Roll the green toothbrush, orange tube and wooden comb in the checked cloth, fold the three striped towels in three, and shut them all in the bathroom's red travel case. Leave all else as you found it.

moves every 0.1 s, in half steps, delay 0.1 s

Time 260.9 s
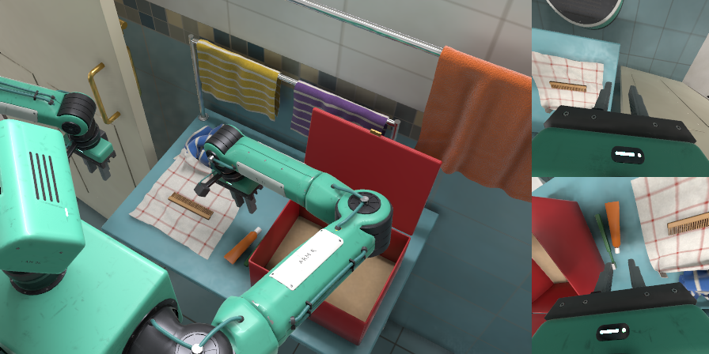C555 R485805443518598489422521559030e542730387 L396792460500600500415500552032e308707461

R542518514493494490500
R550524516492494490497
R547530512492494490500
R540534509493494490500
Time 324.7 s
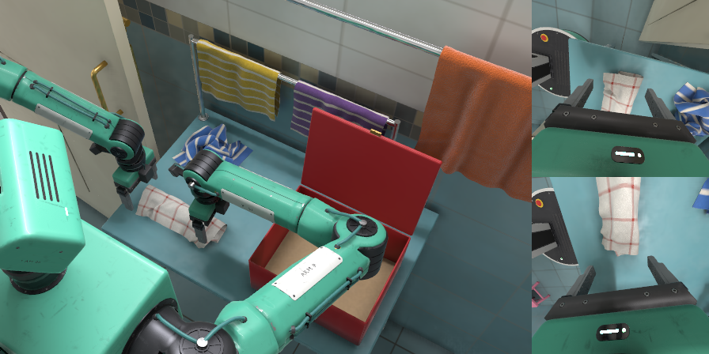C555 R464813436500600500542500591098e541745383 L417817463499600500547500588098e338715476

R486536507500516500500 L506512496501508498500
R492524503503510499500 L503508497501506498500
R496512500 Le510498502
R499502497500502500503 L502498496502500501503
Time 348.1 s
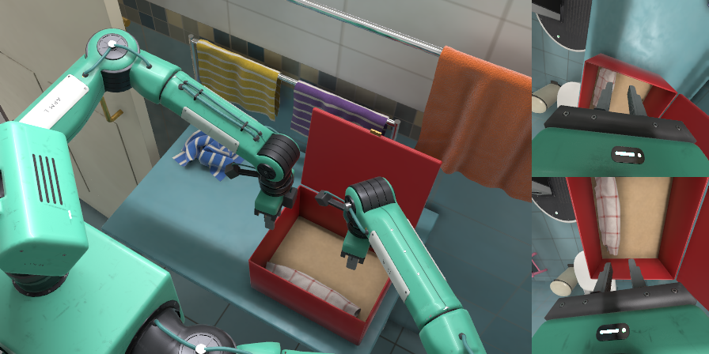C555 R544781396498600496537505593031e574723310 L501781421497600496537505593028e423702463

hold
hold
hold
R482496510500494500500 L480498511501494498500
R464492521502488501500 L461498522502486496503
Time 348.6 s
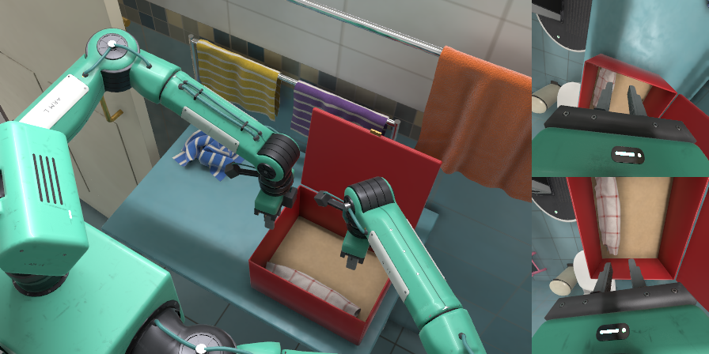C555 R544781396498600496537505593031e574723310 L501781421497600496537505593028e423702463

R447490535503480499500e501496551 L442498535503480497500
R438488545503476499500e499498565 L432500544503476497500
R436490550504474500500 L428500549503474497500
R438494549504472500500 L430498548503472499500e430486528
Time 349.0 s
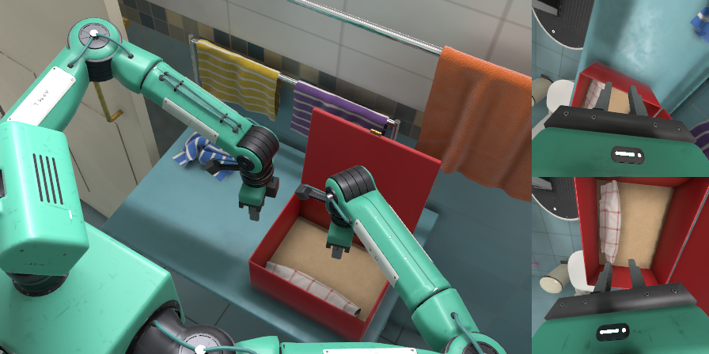C555 R535780403499600497524503597031e574722320 L491782429499600498524502597031e411700470

R440494550503472499500 L432498548504472500500
R441494552503472499500 L432498548502472501500
R442496555503470499500 L432500548500470500500
R444498556503470497500 L432502553500470500500e426496517
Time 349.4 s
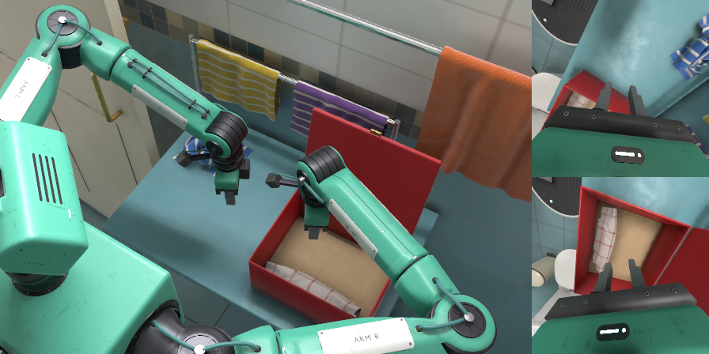C555 R522779414499600499503501600031e572724336 L476782439501600500503500600031e395697475

R447502559505470498500 L432504557502468501500e428498514
R450504563505468498503 L433506560502466501500e424504512
R452506568503466497500 L433514562500466500500e422506508
R455506572503466497500 L437516566500466500500
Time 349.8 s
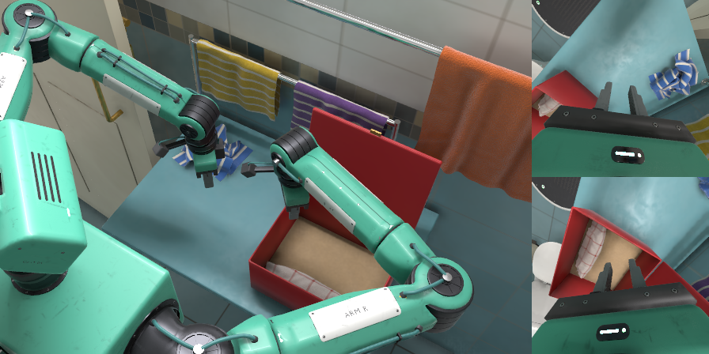C555 R511780428501600501479499598034e566725353 L462783452501600500478500598031e378697479

R458510573503466497500 L441520563499466502500
R463512573504466495500 L450520558499466502503
R469516569506468496500 L460520550500468500500
R474516567506470496500 L470520541502470501500
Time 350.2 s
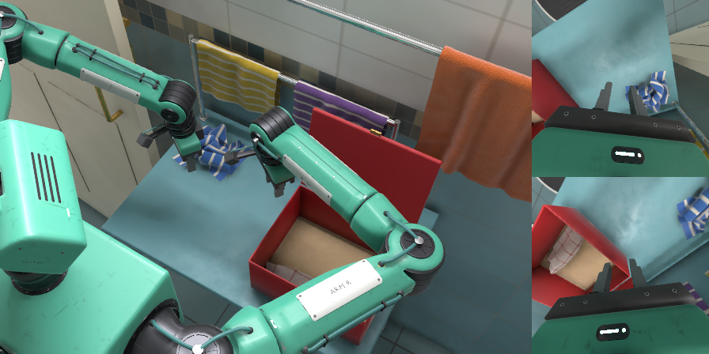C555 R502782444503600504455498589034e558726369 L449787466501600500454501589033e363700480

R477522566504470495500 L480520535502472501500e487510501
R479528565504472495500 L485520533500472500500e491508500
R484536565504474495500 L486522531500472500500
R486540566505474494500 L486524527502474501500
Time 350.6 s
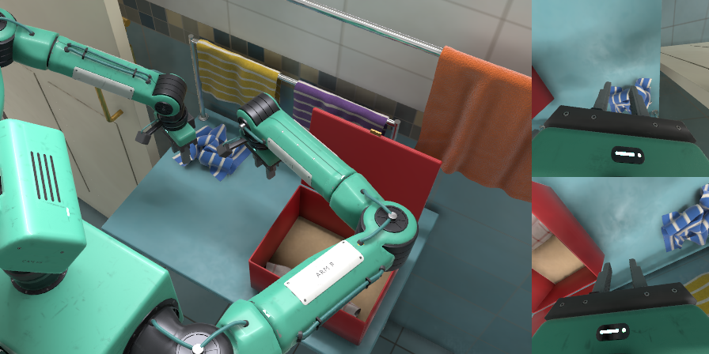C555 R496787459504600507436497577034e549728380 L444792474501600500436501577034e358702479

R489546568507474494500 L490524522502474501500
R494550563507474494500 L495524522500474500500
R499550556505478494500 L498522519500478500500
R500546548505482494500 L501520513500482500500
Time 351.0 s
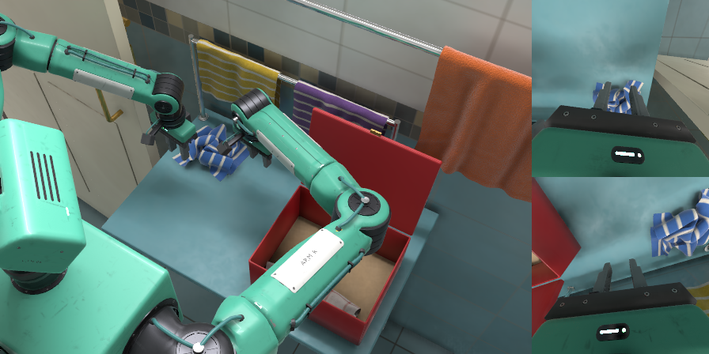C555 R494798474507599511422498562034e539731389 L442798481500600500422500562034e357705480

R501534536504486495500 L501516507500486500500
R503522523503492497500 L503510503501490498500
R504512511503496499500
hold
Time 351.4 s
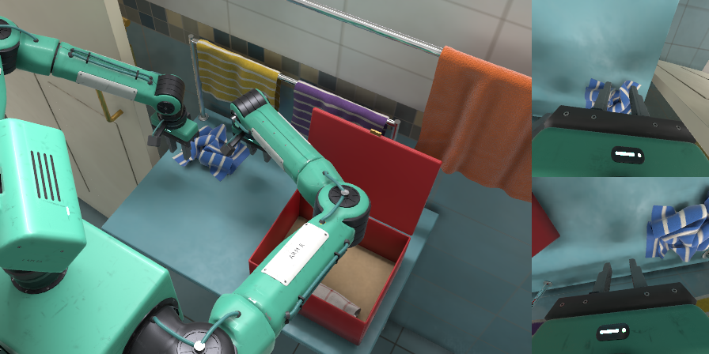C555 R494806483509599514415500553034e532735394 L442802483501600500415501553034e357708480

L502498496502500501500
hold
R499498497
hold
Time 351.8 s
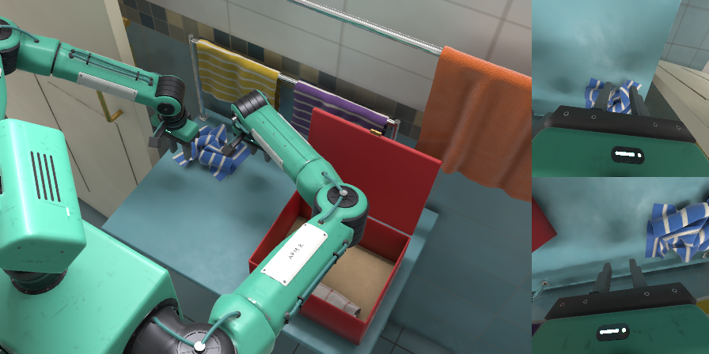C555 R494806484509599515415500553034e532735394 L442802483501600500415501552034e358708480

hold
R502498496 L502496496
R502498495 L502496495
hold
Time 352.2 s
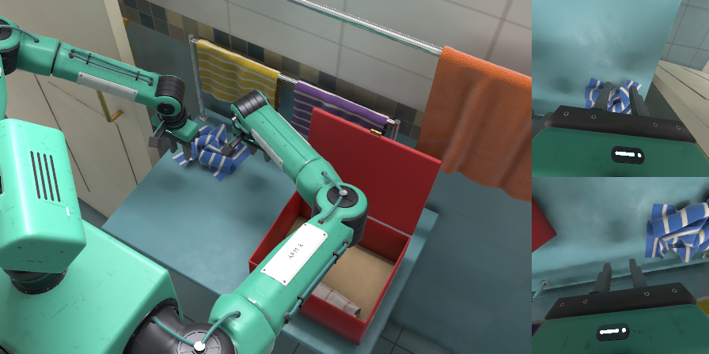C555 R494806484509599515415500553034e532735394 L442802483501600500415501552034e358708480

hold
L501498498
hold
R502496495500502500500 L508502497500502500495
R506496487499504502500 L517510497500506500500
R509496480498508504500 L528520497499508502491e540508503
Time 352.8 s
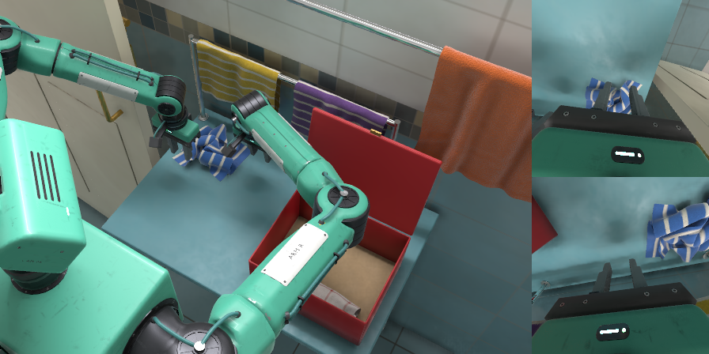C555 R494806483509599515415500553034e532735394 L443802483501600500415501553031e359708480

R511494470498512505500 L538528499499510502500
R508494464496514505500 L542534499500512500491
R505494460496514505500 L540536498500512500500
R499496458496516505500 L538538498500512500496
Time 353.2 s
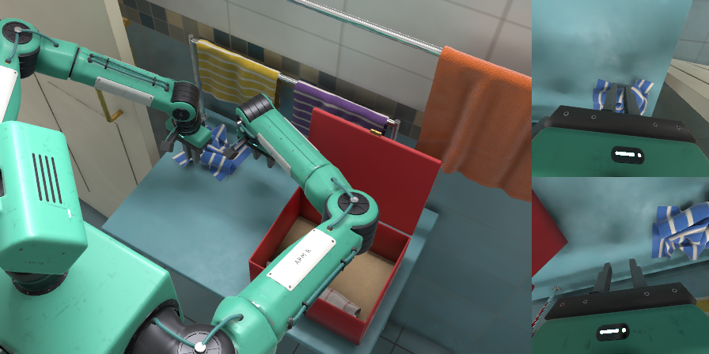C555 R496806478507599512420498560034e537735390 L451808483500600499419500559013e368711481

R496496454495518506500 L538538499500512500500
R493498448493520506500 L537538501503512499500
R489498442493522506500 L537538501503510499500
R483498444493520506500 L529538500500508500492e541528492
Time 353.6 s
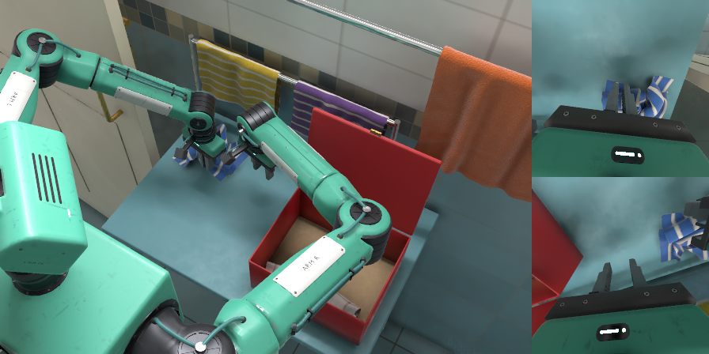C555 R495805468504600507429498570034e542736386 L459817484500600500425500566008e377718480

R486498452493518506500 L516538498e532526492
R487500466493514506500 L507532499501502498500
R491502476494508504500 L501526498
R495498487495504502500 L500514500
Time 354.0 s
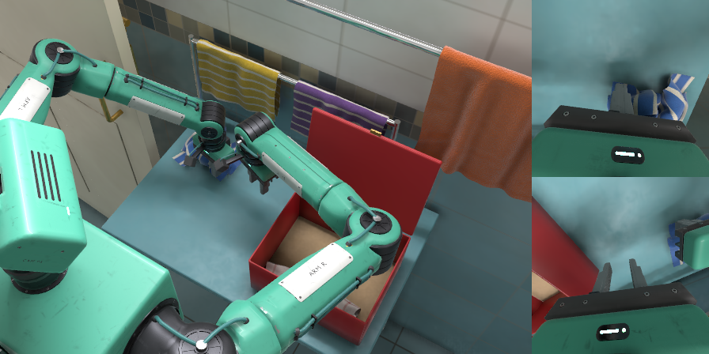C555 R492805458501600502439499579034e545737381 L463826484500600499428500569000e384723479

hold
L499498497
hold
hold
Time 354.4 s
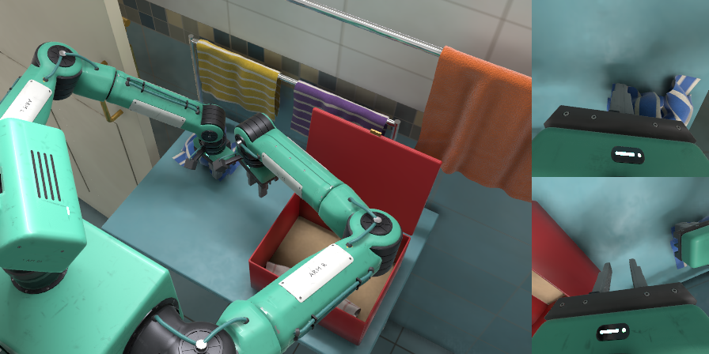C555 R492805457500600500441500580034e545737381 L463828484500600500428500569000e384725479

hold
hold
L498498499
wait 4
L499500497
L499502497
